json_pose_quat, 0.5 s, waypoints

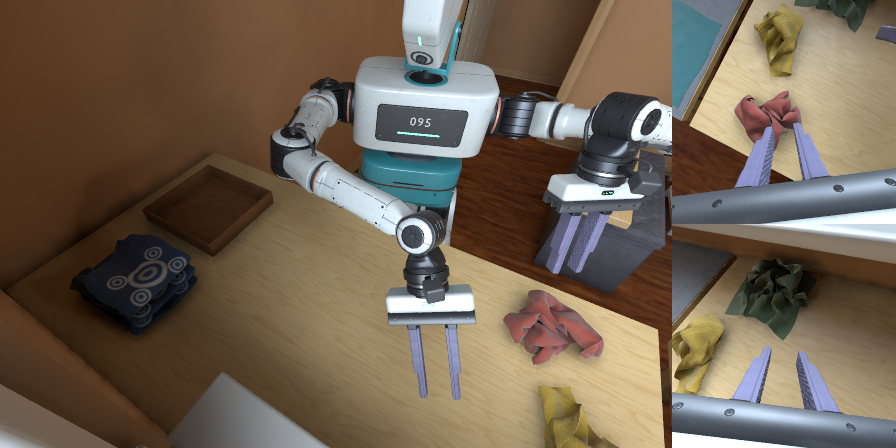R 674 68 105, 58 25 -78, 4 -96 -28, 39. L 453 274 201, 25 6 -97, 24 -97 1, 30. Base. Camera 906 -59 690, -69 -13 -71, -18 98 0
{"right": {"position": [0.674, 0.068, 0.105], "rotation": [0.141, -0.943, 0.024, -0.301], "gripper": 0.039}, "left": {"position": [0.453, 0.274, 0.201], "rotation": [0.013, -0.984, -0.123, -0.129], "gripper": 0.030}, "base": [0.000, 0.000, 0.000]}

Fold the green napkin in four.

{"right": {"position": [0.703, 0.081, 0.080], "rotation": [0.109, -0.919, -0.126, -0.357]}}
